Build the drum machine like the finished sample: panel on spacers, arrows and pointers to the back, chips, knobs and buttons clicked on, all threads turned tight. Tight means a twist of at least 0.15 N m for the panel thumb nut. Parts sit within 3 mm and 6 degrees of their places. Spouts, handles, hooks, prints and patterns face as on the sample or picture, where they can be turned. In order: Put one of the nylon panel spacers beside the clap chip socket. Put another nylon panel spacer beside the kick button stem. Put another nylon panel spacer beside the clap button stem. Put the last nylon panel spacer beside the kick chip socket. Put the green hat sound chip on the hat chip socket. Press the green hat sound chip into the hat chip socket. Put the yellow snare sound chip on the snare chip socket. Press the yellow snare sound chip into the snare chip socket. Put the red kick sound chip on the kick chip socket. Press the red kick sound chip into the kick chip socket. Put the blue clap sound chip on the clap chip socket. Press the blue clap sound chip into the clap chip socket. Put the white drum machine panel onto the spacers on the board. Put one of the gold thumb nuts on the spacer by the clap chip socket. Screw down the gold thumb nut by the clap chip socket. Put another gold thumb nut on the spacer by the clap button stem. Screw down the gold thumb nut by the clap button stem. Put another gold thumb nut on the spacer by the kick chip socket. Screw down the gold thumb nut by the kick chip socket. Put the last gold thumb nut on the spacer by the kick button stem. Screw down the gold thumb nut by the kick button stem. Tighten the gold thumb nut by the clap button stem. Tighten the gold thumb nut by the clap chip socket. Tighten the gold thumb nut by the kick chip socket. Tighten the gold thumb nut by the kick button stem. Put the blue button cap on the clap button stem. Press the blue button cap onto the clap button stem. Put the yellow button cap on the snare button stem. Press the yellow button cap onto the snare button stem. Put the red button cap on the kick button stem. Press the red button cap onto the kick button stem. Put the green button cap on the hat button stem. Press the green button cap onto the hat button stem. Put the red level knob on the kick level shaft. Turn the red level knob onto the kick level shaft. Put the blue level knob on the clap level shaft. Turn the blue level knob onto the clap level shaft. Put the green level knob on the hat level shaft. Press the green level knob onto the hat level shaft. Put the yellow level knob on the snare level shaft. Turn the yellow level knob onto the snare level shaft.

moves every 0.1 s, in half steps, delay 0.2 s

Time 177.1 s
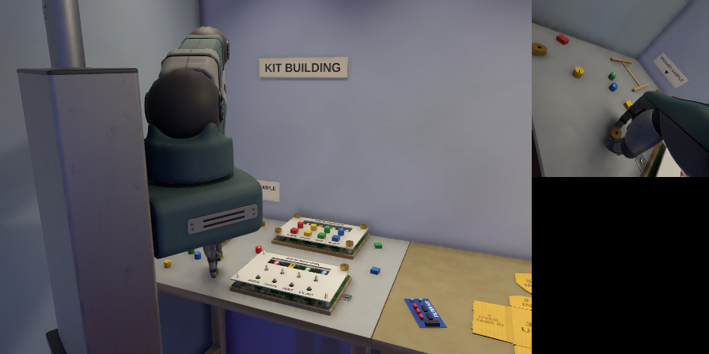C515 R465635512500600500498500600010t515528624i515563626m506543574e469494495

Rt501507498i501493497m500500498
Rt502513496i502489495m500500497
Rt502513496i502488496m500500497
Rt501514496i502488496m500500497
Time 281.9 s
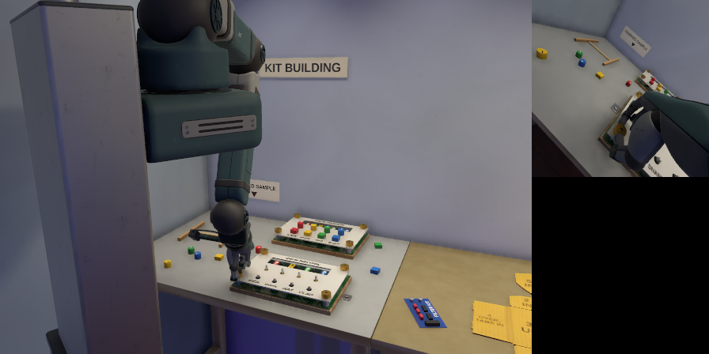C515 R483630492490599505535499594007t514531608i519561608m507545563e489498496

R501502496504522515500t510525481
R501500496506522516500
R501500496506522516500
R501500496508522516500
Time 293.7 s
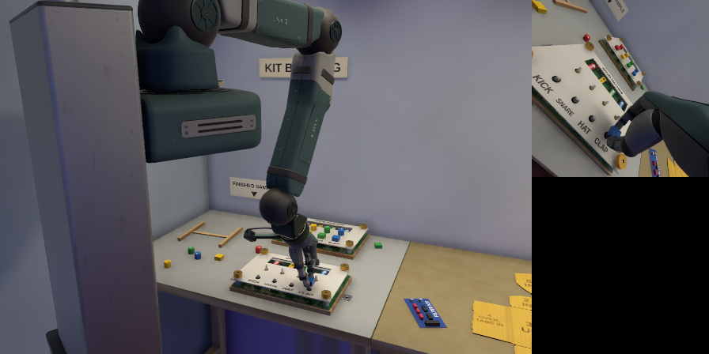C515 R525623477518598490542501591007t515531624i516561625m507545563e527488478

R502506501
R500506500
R500506500
R500506500
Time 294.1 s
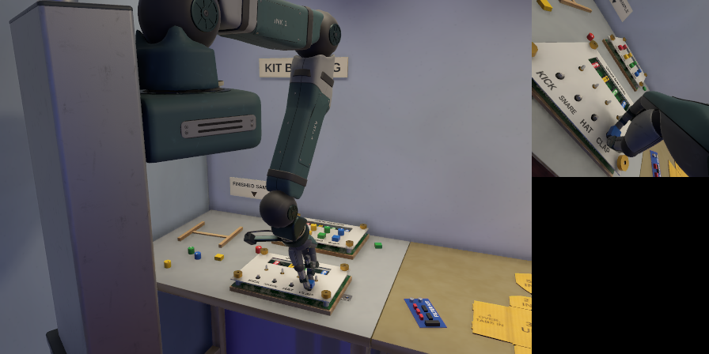C515 R525625477519598490541502591007t515530624i516561625m507545563e526489478

hold
hold
hold
hold
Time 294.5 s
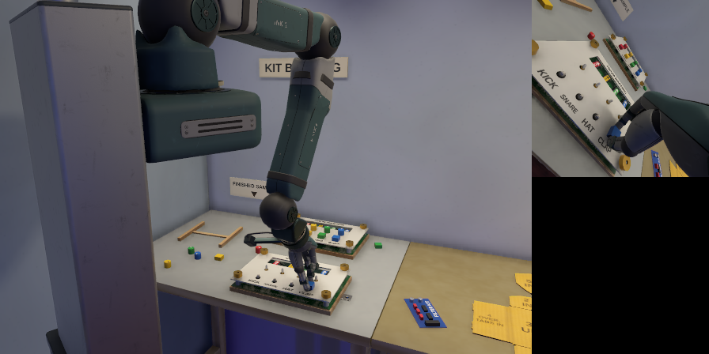C515 R525626477519598490541502591007t515530624i516561625m507545563e527490478

hold
Rt501506499i501495499
Rt500499500i500499500
Rt500498500i500502500
Rt500498500i500502500
hold
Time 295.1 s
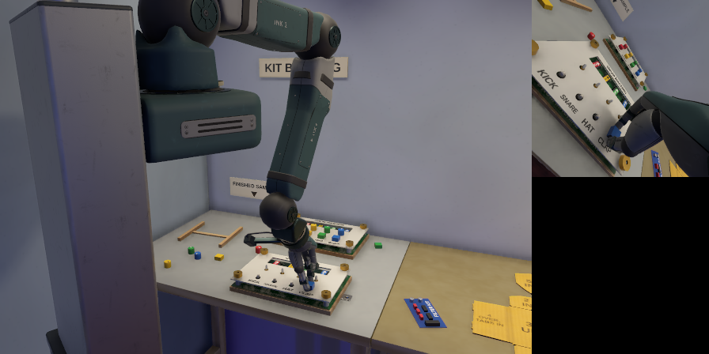C515 R525626477519598490541502591010t515528624i515562625m507545563e526490478

Ri500501500
R500492500
R500478500
R505476503505508503500i499502500m500499504
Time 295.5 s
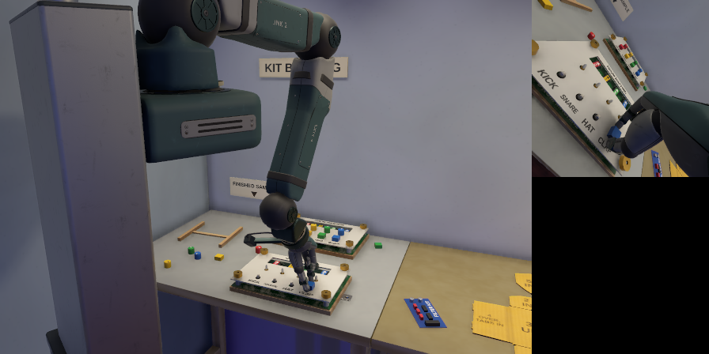C515 R525624477519598490541502591011t515528624i516563625m507545563e526489478

R513486506509520511500
R517496507511528515500m500498505
R517498507513532516500m500500506
R515500506511530515500
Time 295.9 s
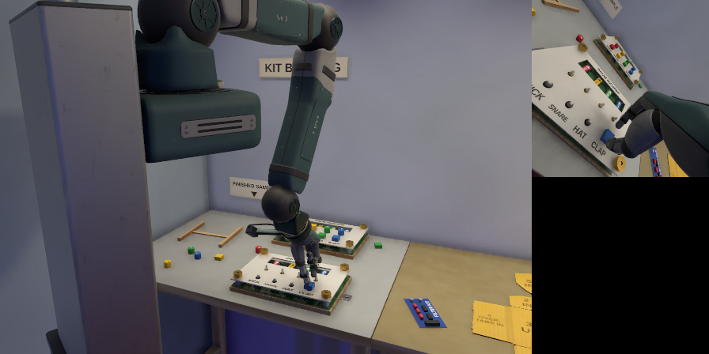C515 R527622478510599494555500584012t515528624i515566625m507543568e528485477

R515500506511526512500m499501504
R511504505509518509500
R504512501504510505500m500500502
R501516498m500500502
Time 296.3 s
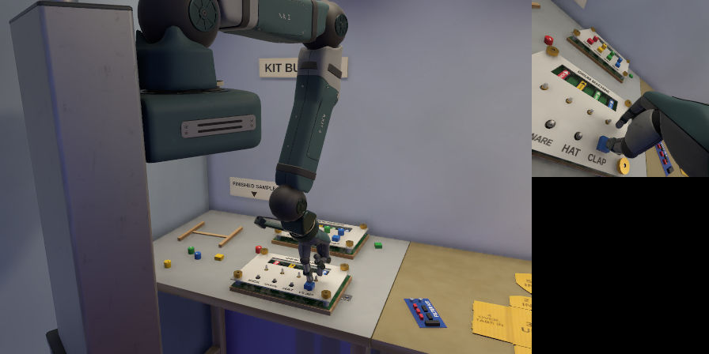C515 R529622480501600500567500574012t515528624i515566625m506543572e530485475

R500516500
hold
R502516501
hold
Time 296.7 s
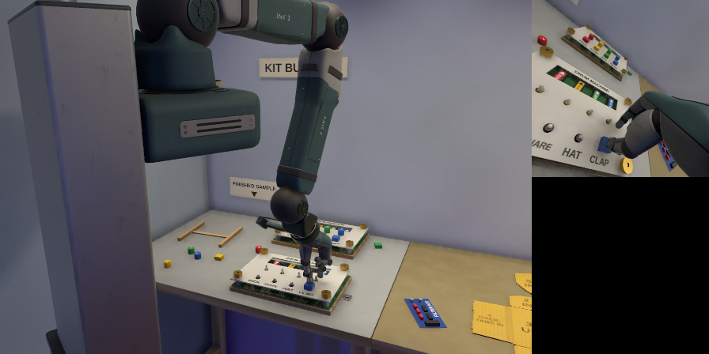C515 R529623480499600500569501573011t514528624i515566625m506543574e530486475

Rt501499501
hold
hold
R503500500t501488501i500510500
R498484503501498498500t502486501
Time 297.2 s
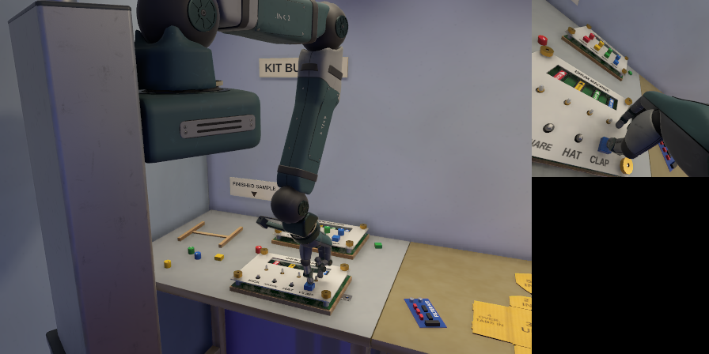C515 R529623480499600499569501573012t514528624i515566625m506543574e530485475

R478470517501490498500t501487500
R457464533501482498500t500497500
R437476551501474498500t499502500
R425490562500468500500t499503500
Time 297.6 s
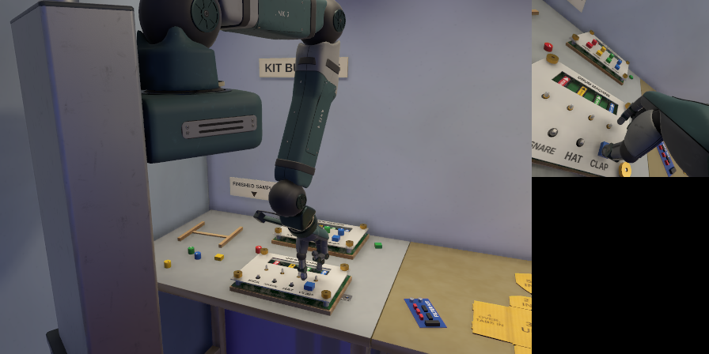C515 R523617485500600500562500579029t516515625i515576625m506543574e526481479

R420498566500468500500
R417500566502468501500
R416500568502468501500
R417500566500470500500
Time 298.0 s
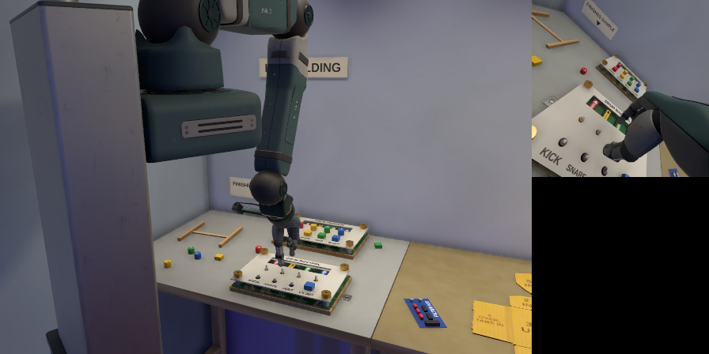C515 R508617497500600500544500590027t515518625i515576625m506543574e509479489

R417500566500472500500
R415498565502472501500
R415498565502474501500
R415500565500476500500
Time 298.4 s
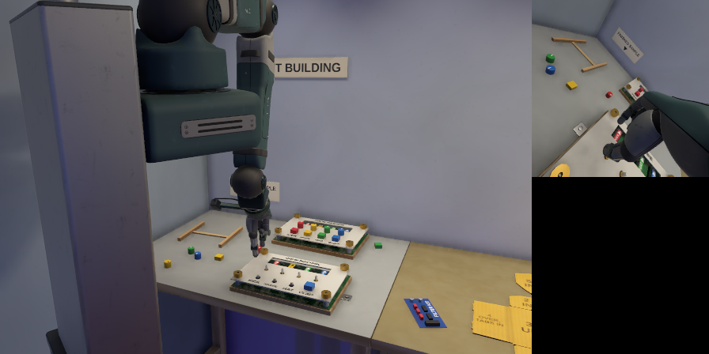C515 R489617513500600500520500598027t515518625i515576625m506543574e491477496

R417502566500476500500
R419508563500478500500
R430530554500482500500
R444550541502488501500
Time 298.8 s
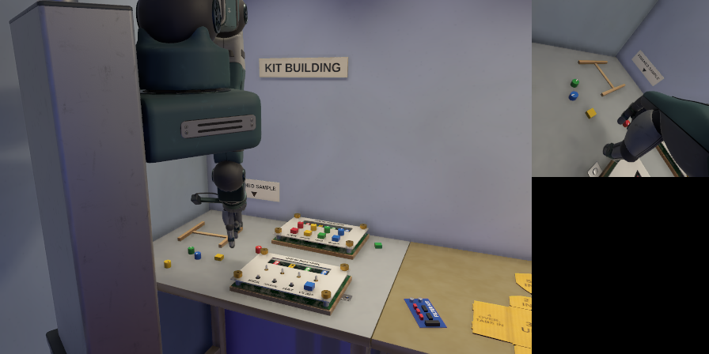C515 R474618525500600500505500600027t515518625i515576625m506543574e476477498

R467552523502494501500
R486540510
R496520502
R498506499500500500500
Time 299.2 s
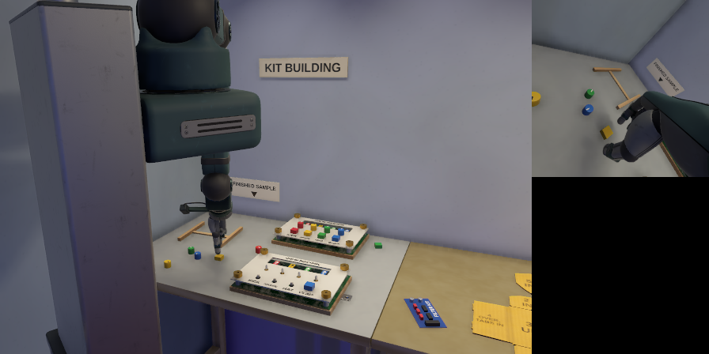C515 R466628531500600500499500600027t515518625i515576625m506543574e470487498

R500500497
hold
hold
hold
R500506507t501505499i501495499
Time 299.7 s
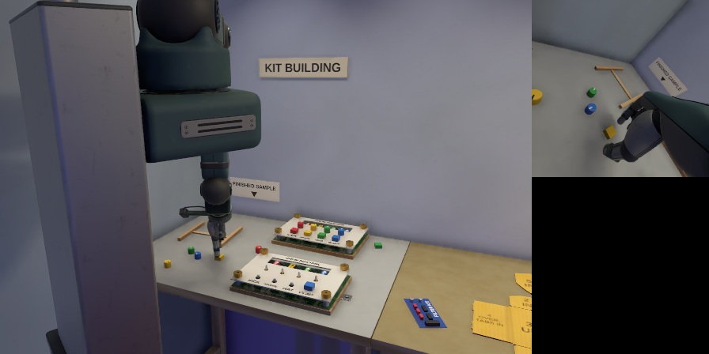C515 R466628531500600500498500600027t515518625i515576625m506543574e470487498

R501514516t501519496i502482496m500500498
R501524516t501507499i501494499m500500499
R501530516t501520495i502482495m500500498
R507524515t499492502i498508502m500500502
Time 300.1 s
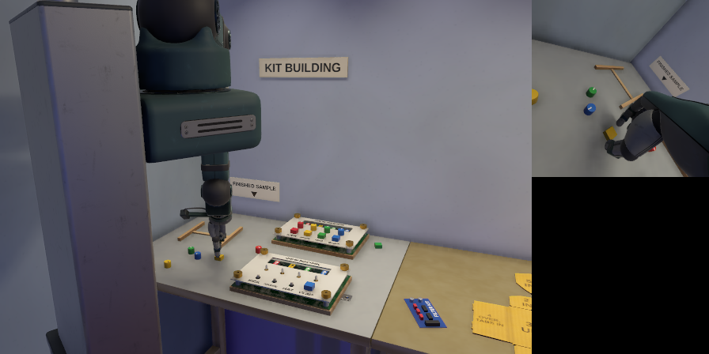C515 R466632534500600500499500600010t516530623i516565623m506543573e470491498

R512512518500502500500i498509502m500500502
R513508516500504500500t499487502i498512503
R512502518t500494501i500505501
R508498510t500499500i500501500
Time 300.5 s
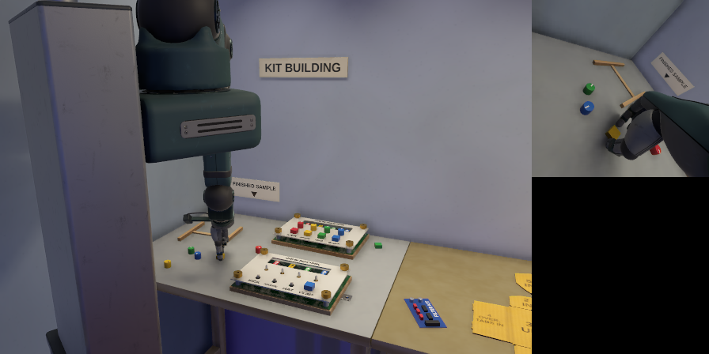C515 R468635537500600500500500600019t515523624i515571625m506543574e471495498

R502500501i500499500
R493500493
R488498486500498500500
R491498489
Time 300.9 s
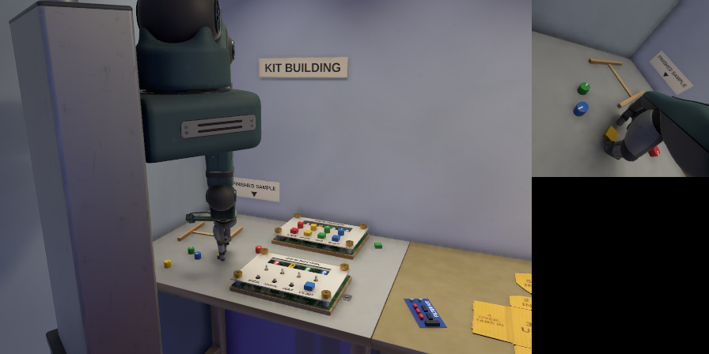C515 R468635537500600500500500600021t515522624i515572626m506543574e472495498

hold
hold
hold
hold
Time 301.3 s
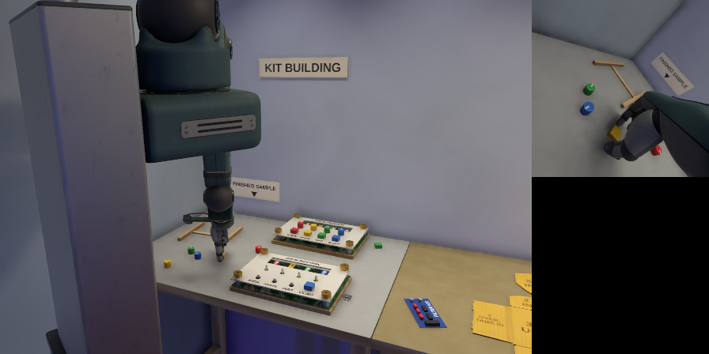C515 R467635536500600500499500600021t515522624i515572626m506543574e471494498

Rt500505500i500494500
hold
Rt500505500i500494500
Rt500504500i500494500
Rt500504500i500494500
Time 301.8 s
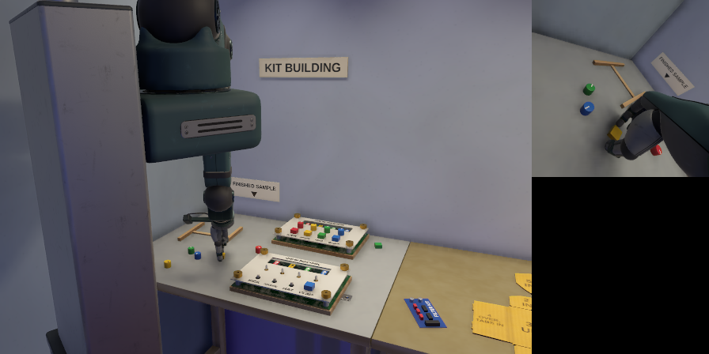C515 R467635536500600500499500600014t515526624i515566626m506543574e471494498

Rt500504500i501494500
Rt500504500i501493500
Rt500503499i501495498m500500499
Rt501508498i501491497m500500497
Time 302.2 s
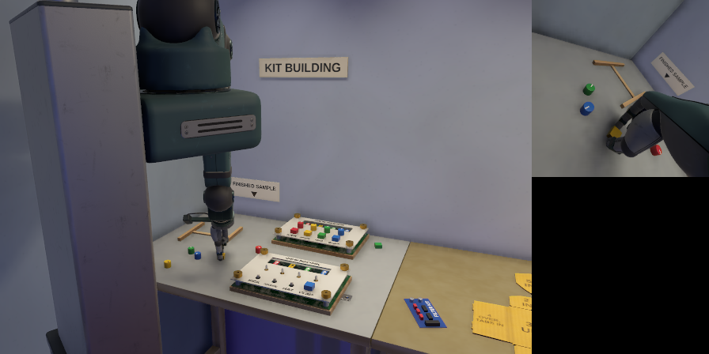C515 R467635536500600500499500600008t515529625i516561626m506543574e471494498

Rt501513496i501489495
Rm500500497
Rt501514496i502488496m500500497
R500498500m500500497
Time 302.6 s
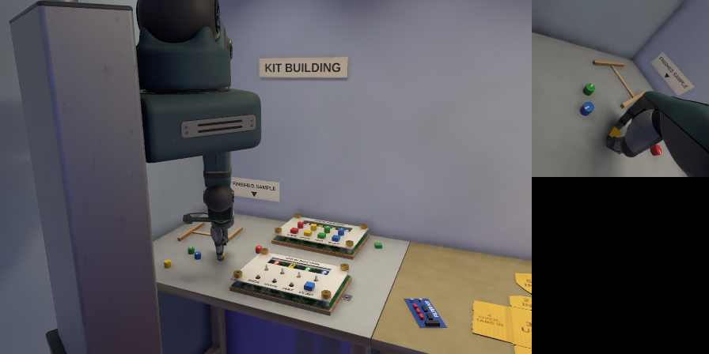C515 R467635536500600500499500600007t515530624i516560625m506544571e471494498

R500484500t501512497m500500497
R502466497
R512444484m500500497
R524430470501504498500
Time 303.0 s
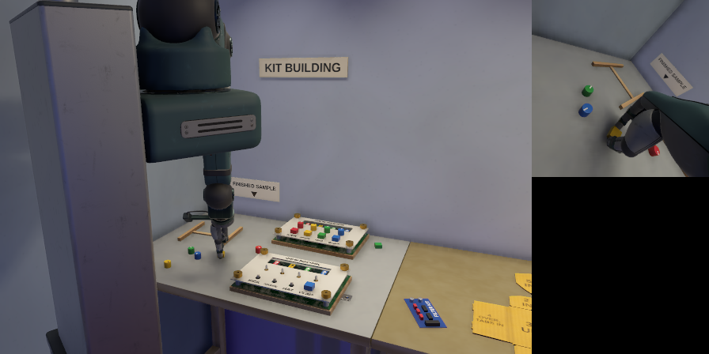C515 R467631536500600500499500600007t515530624i516560625m506544568e471491498

R539444449501506498500m500500497
R553470428500510497500
R562488419498512496500t502513496m500500497
R563498417498514496500
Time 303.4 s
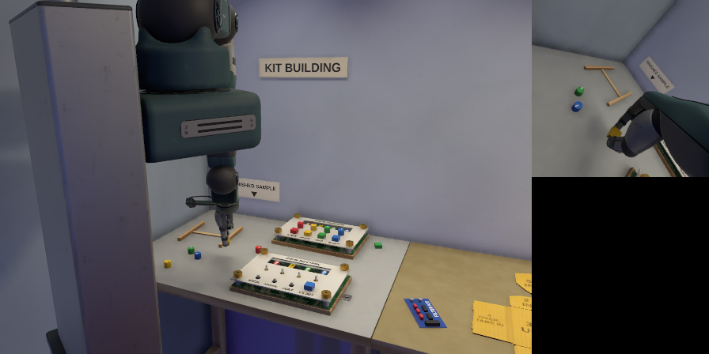C515 R476619523502600500505500600007t515530624i516560625m507544565e477479498

R563502417500516497500
R564502416498516496500
R567502415498518496500
R566502417499520494500
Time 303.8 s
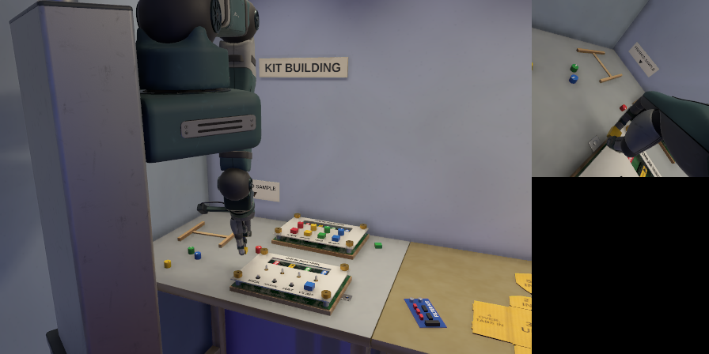C515 R488619508504600499515500599007t515530624i516560625m507544563e489480496

R565504418498522496500
R560506425498522496500
R544512445500516497500
R527516468500510497500
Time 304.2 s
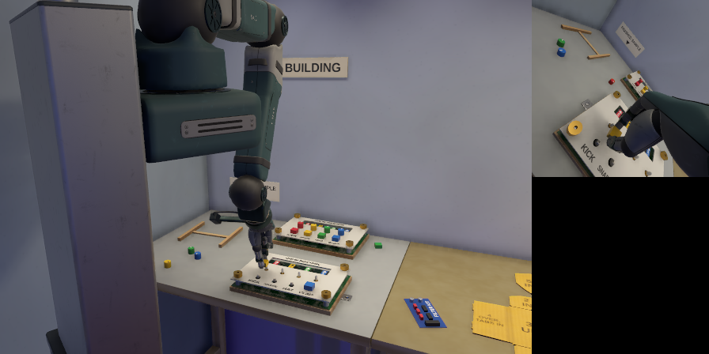C515 R501620491506600498531500595007t515530624i516560625m507544563e505484492

R513512485
hold
hold
hold
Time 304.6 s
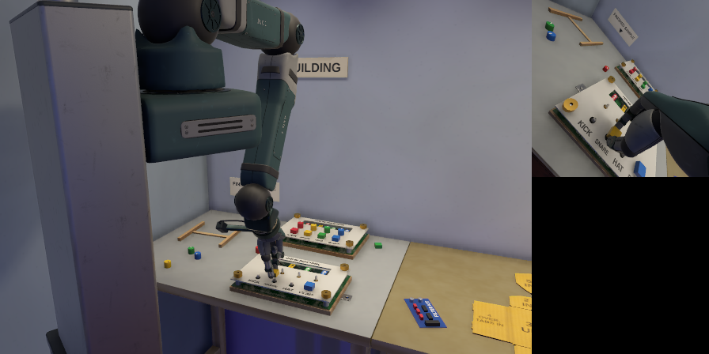C515 R505622486507600497535500594007t515530624i516560625m507544563e509488490

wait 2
R501504498500504503500
R503508500500506503500
R503508500
R502508501
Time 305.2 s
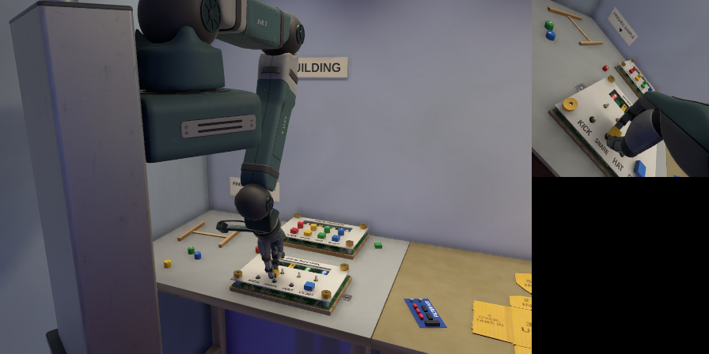C515 R505623486506600497537501593007t515530624i516560625m507544563e510488489

R502506501
R500506500
R498506499
R500506500
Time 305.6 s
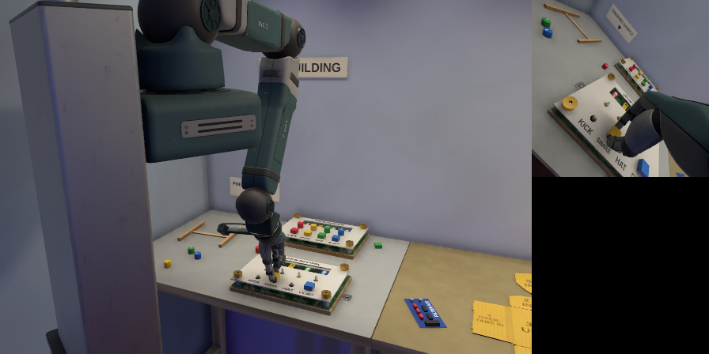C515 R505625486506600497537501593007t516530624i516560625m507544563e510490489

R500504500
hold
hold
hold
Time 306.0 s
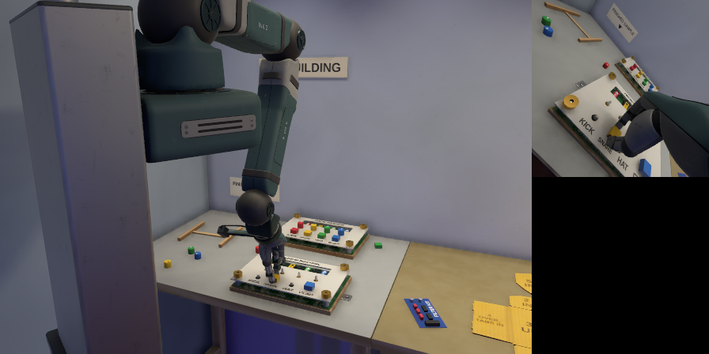C515 R505626486506600497537500593007t516530624i516560625m507544563e510491489

hold
Rt501506499i501494499m500501500
Rt500499500i500499500m500500499
R500500500t500498500i500502500m500499500
Rt500498500i500502500m500499500
hold
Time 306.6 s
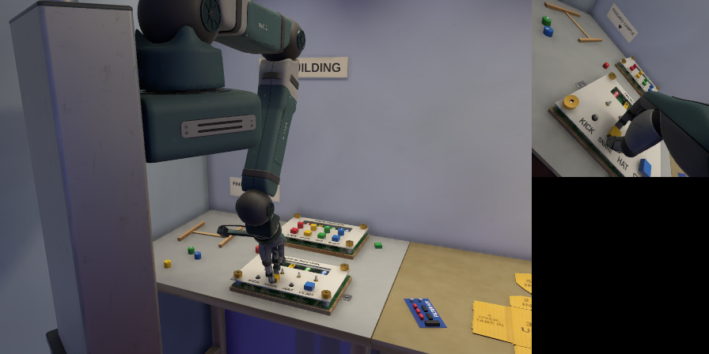C515 R505626486506600497537500593009t516529624i515561626m507544562e510491489

Rt500499500
hold
Rt500501500
R500496500
R500488500i500502500m500500502
R500484500m500501505
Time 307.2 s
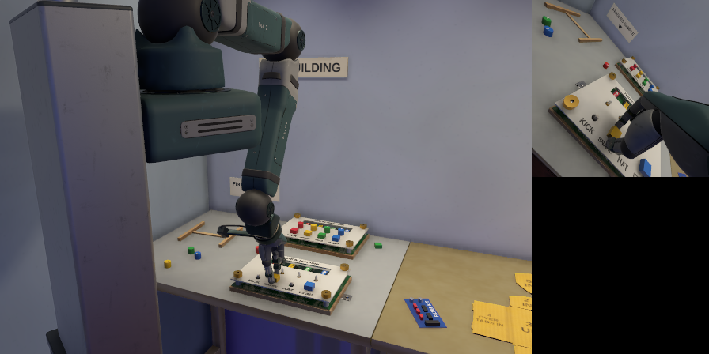C515 R505626486506600497537501593011t515528624i516563626m507543563e510490489

R500482500
R500486500m500500503
Rm500500502
Rm500500502
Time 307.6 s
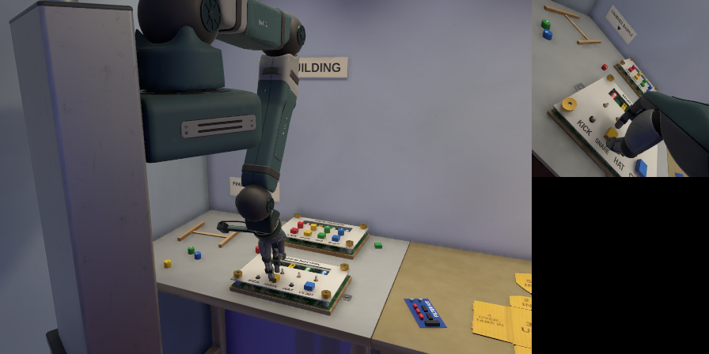C515 R505622486506600497537500593011t516529624i516565626m507544567e510487489

hold
Rm500500502
R503500502502504501500t500503500i500495499m499500505
R507498507502508504500t500511497i501487496m499500503
R510500510503512507500t500504499i500494498m500500503
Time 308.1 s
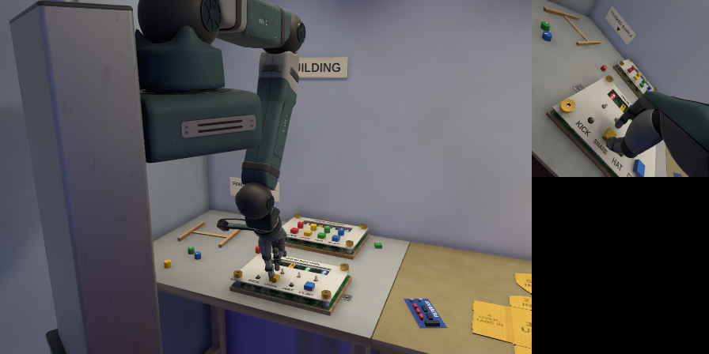C515 R505622486506600497537500593011t516529624i516565626m507544570e510487489

R514502515504514508500t501511497i502490497m500500499
R514506512504512505500t500499501i500502501m500500501
R508512506t500505499i500495499m500500498
R502514501t499493502i498509502m500500502
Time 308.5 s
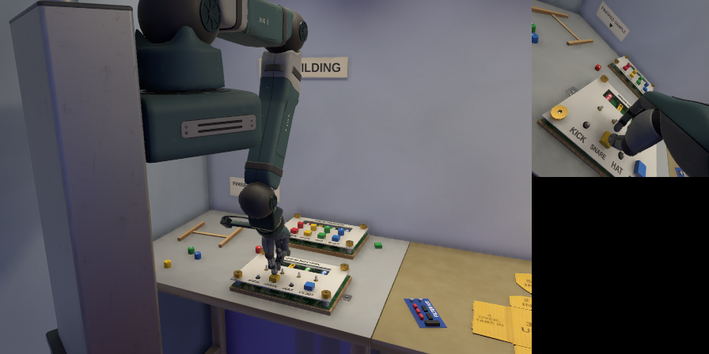C515 R507622489501600500546500589000t516538622i517554623m506544573e511487488

R500512500500500500500t499493502
R500512500t499491503i499508502
Rt499490503
Rt500489503
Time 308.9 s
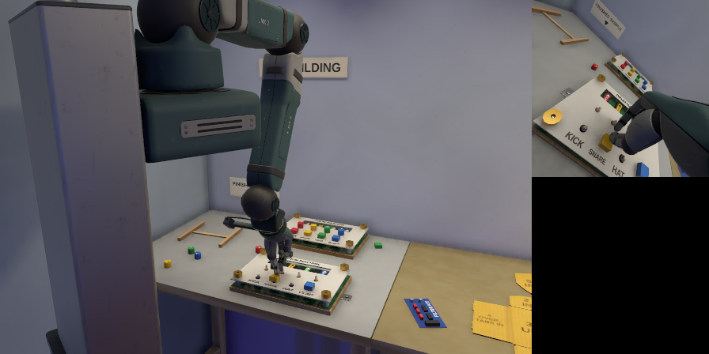C515 R508623490500600500547500588000t515538622i516561625m506544574e511487488

Rt500488503
Rt500487503
Rt500486503
Rt500485503
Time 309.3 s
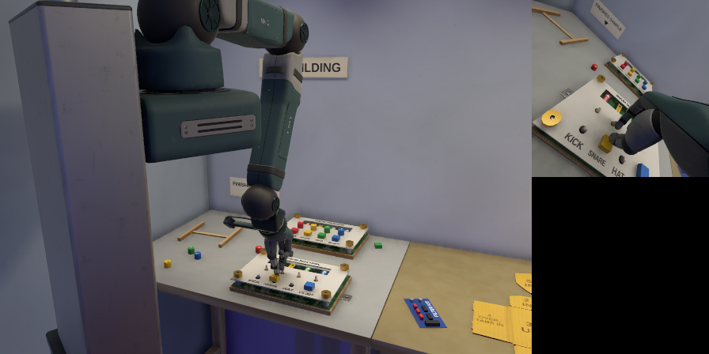C515 R508623490500600500547500588001t515537623i516562625m506544575e511487488

R499514494t499485503
R499518494t499484503
R499520494t499484503
R497522493t499483503
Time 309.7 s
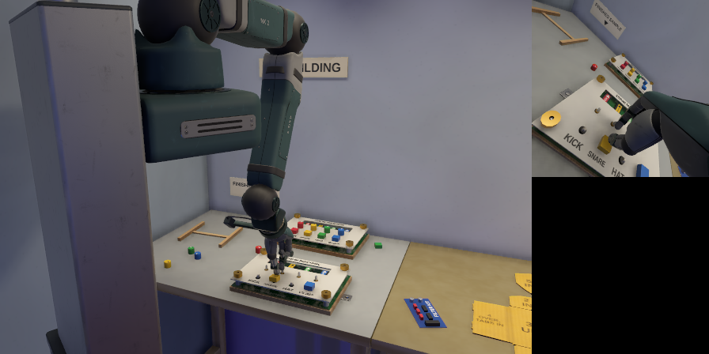C515 R508623490500600500547500588003t516535623i516562625m506544575e511487488

Rt499482503
hold
Rt500481504
Rt500480504
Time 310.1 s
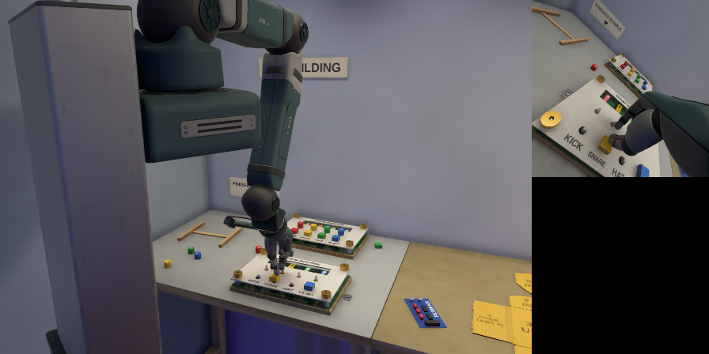C515 R508623490500600500547500588003t515535623i516562625m506544575e511487488

hold
Rt500479503
R499526492t500478503
R499530492
Rt500478503
Rt500477503
hold
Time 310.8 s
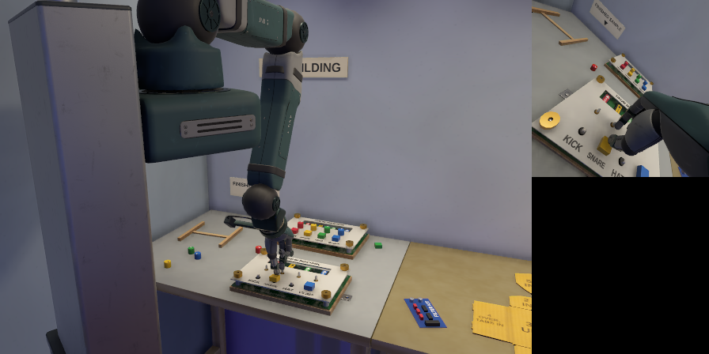C515 R508623490500600500547500588004t515534623i516562625m506544575e511487488

Rt500476504
hold
Rt500475503
hold
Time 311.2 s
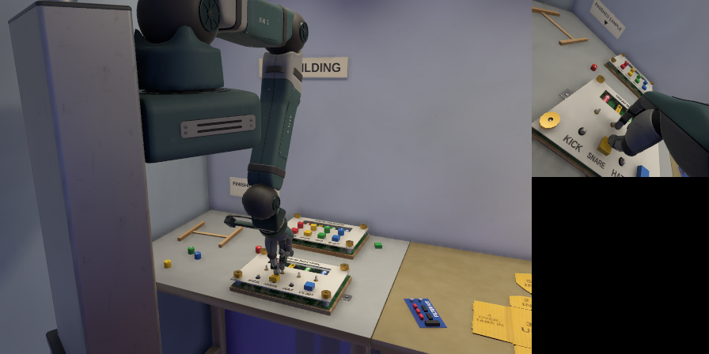C515 R508623491500600500547500588004t515534624i516562625m506544575e511487488

R498536489t501474502
R498538489
Rt501474503
Rt501473503
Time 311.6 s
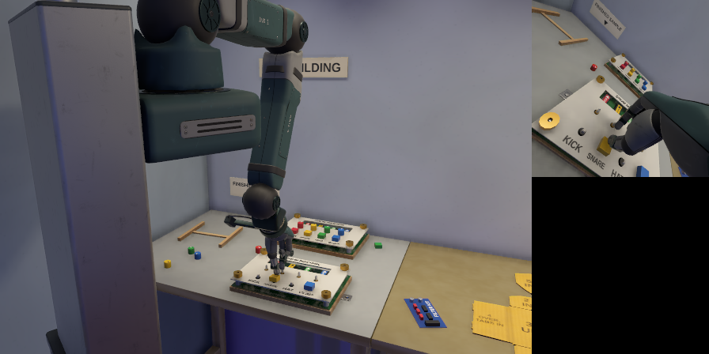C515 R508623491500600500547500588004t515534623i516562625m506544575e511487488

hold
hold
R498520489
R498504489t501473504
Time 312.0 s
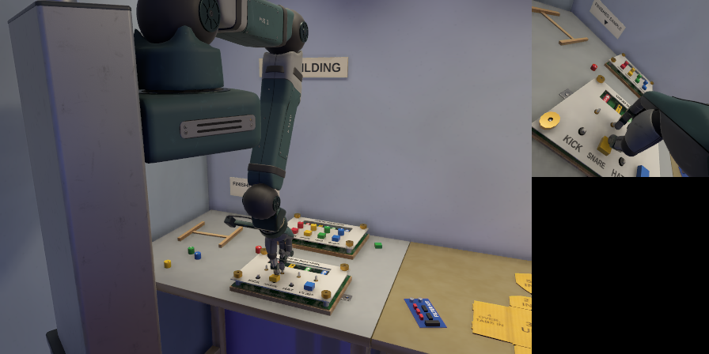C515 R508623491500600500547500588005t515533623i516562625m506544575e511487488

R497490490
R495478489
R501480496t500508499
Rt499520498
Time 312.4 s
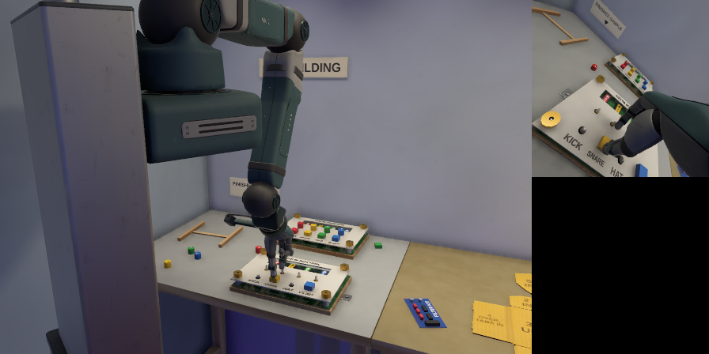C515 R508621490500600500547501588028t516510627i516562625m506544575e511484488

Rt499521497
hold
hold
R488492506500496500500t500495500i499508500
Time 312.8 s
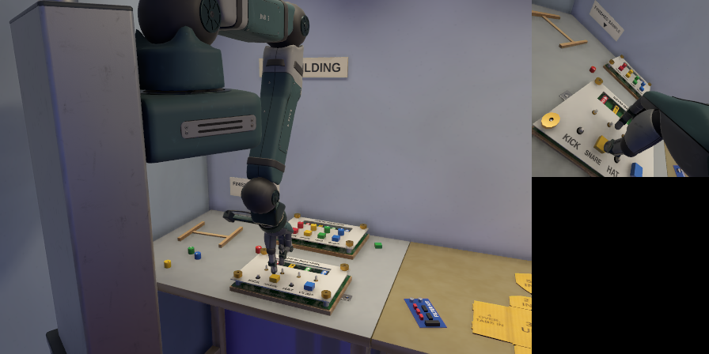C515 R508620489500600500547500588010t515528625i516562625m506544575e511484488

R472484512500490500500t500492500i499509500
R444486524500480500500i500508500
R419492536500472500500
R404496542502468501500
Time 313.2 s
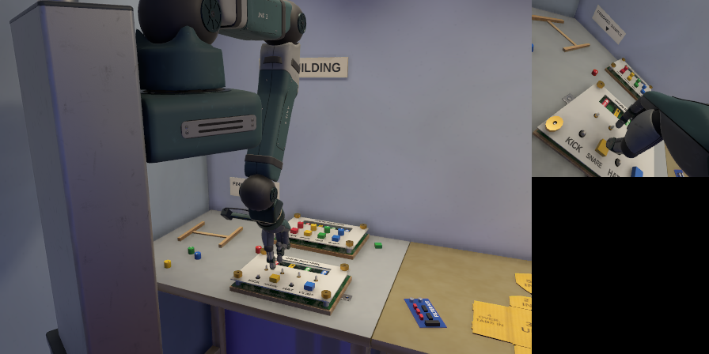C515 R502617492500600500539500592018t515524624i515570625m506544575e505481491

R398500543502466501500
R397502542499466502500
R398500543499468502500
R397500542500470503500
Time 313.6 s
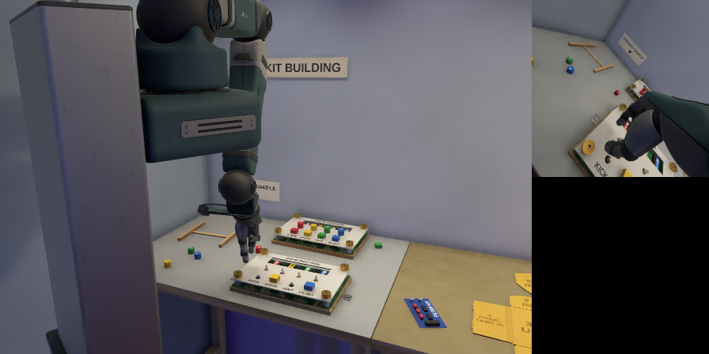C515 R484617500500600500518500598020t515523624i515572625m506544575e484479497

R397500542502470501500
R397500542502472501500
R397500542499474502500
R398500541499476502500
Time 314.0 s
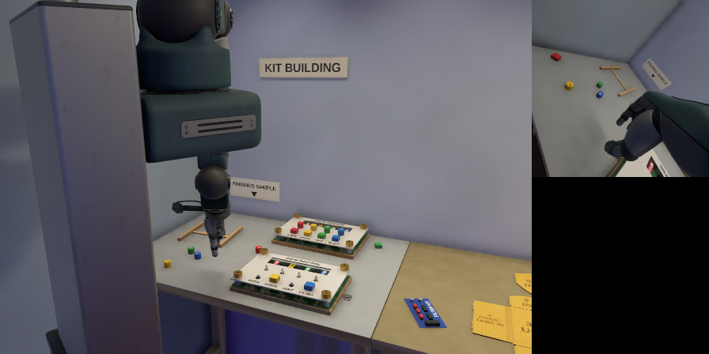C515 R462617509499600500495500600020t515523624i515572625m506544575e464477498

R398498541500476503500
R398498541502478501500
R398500543500480503500
R400500542499482502500
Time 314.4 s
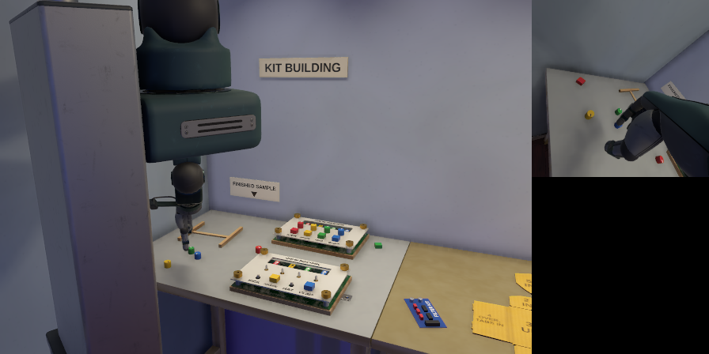C515 R438617520499600500475500597020t515523624i515572625m506544575e449476495

R401500540499482502500
R402504539502484501500
R409508536502486501500
R433516526499490502500
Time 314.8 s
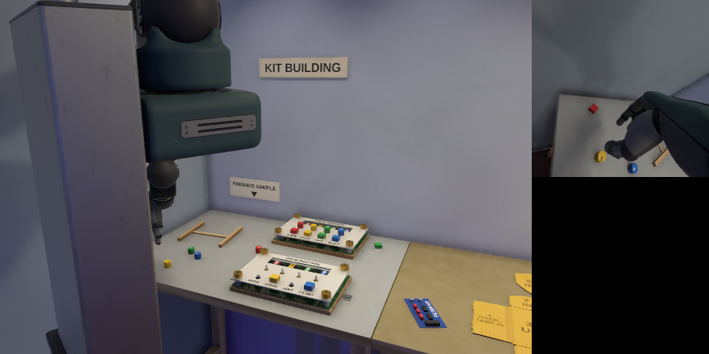C515 R419617528498600499464500593020t515523624i515572625m506544575e438477491

R462520515
R485516504502498501500
hold
hold
